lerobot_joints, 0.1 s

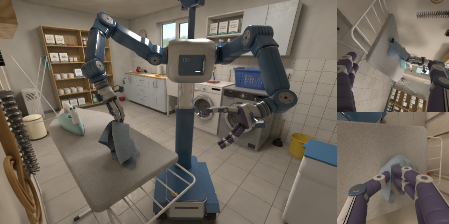R joints 145 51 101 -26 -41 -58, 508 -363 1028, 11 39 -91, 68 64 36, 0, tips 0 -11 146, 12 6 147, -12 6 147. L joints 109 3 68 74 -71 43, 650 35 1052, 5 -91 -40, 1 -40 92, 126, tips 0 76 146, 12 -74 147, -12 -74 147. Torso joints 838. Camera 1152 -136 1296, -94 -1 -34, -1 100 0
{"right_j1.pos": 145.3, "right_j2.pos": 51.4, "right_j3.pos": 100.9, "right_j4.pos": -25.6, "right_j5.pos": -41.4, "right_j6.pos": -57.5, "right_grip.pos": 0, "right_thumb_x.pos": 0.0, "right_thumb_y.pos": -11.1, "right_thumb_z.pos": 146.2, "right_index_x.pos": 11.5, "right_index_y.pos": 6.0, "right_index_z.pos": 147.1, "right_middle_x.pos": -11.5, "right_middle_y.pos": 6.0, "right_middle_z.pos": 146.9, "left_j1.pos": 109.0, "left_j2.pos": 3.1, "left_j3.pos": 67.5, "left_j4.pos": 73.7, "left_j5.pos": -71.4, "left_j6.pos": 42.5, "left_grip.pos": 100, "left_thumb_x.pos": 0.0, "left_thumb_y.pos": 75.6, "left_thumb_z.pos": 145.6, "left_index_x.pos": 11.5, "left_index_y.pos": -74.0, "left_index_z.pos": 146.6, "left_middle_x.pos": -11.5, "left_middle_y.pos": -74.0, "left_middle_z.pos": 146.6, "t1.pos": 837.8}

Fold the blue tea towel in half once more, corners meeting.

{"right_j1.pos": 145.2, "right_j2.pos": 51.0, "right_j3.pos": 100.9, "right_j4.pos": -25.5, "right_j5.pos": -41.4, "right_j6.pos": -57.4, "right_grip.pos": 0, "right_thumb_x.pos": 0.0, "right_thumb_y.pos": 15.7, "right_thumb_z.pos": 130.9, "right_index_x.pos": 11.5, "right_index_y.pos": -14.5, "right_index_z.pos": 136.6, "right_middle_x.pos": -11.5, "right_middle_y.pos": -14.1, "right_middle_z.pos": 136.3, "left_j1.pos": 109.0, "left_j2.pos": 3.0, "left_j3.pos": 67.5, "left_j4.pos": 73.7, "left_j5.pos": -71.3, "left_j6.pos": 42.5, "left_grip.pos": 100, "left_thumb_x.pos": 0.0, "left_thumb_y.pos": 75.2, "left_thumb_z.pos": 145.0, "left_index_x.pos": 11.5, "left_index_y.pos": -73.5, "left_index_z.pos": 146.6, "left_middle_x.pos": -11.5, "left_middle_y.pos": -73.5, "left_middle_z.pos": 146.6, "t1.pos": 837.7}
